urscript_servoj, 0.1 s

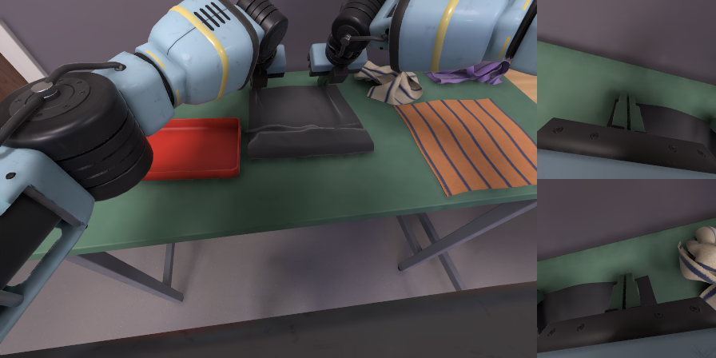R joints 133 28 -112 72 -99 55 -130, 734 -211 17, 50 0 -87, 0 -100 0, 2. L joints 120 -13 -89 31 64 -69 50, 738 -42 17, 49 2 -87, 2 -100 -1, 2. Torso joints 312. Base. Head -7 56. Camera 213 -8 380, 55 -7 -83, -12 -99 0
servoj([2.3160, 0.4871, -1.9594, 1.2507, -1.7331, 0.9571, -2.2667]) # right
rq_move(251) # right
servoj([2.0965, -0.2275, -1.5536, 0.5480, 1.1230, -1.2003, 0.8758]) # left
rq_move(251) # left
set_torso([0.312])
set_base([0.000, 0.000, 0.0000])
set_head([-0.1211, 0.9791])

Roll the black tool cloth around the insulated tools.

servoj([2.3283, 0.4976, -1.9652, 1.2808, -1.7573, 0.9519, -2.2377]) # right
rq_move(255) # right
servoj([2.1027, -0.2021, -1.5607, 0.6129, 1.1064, -1.2053, 0.9199]) # left
rq_move(255) # left
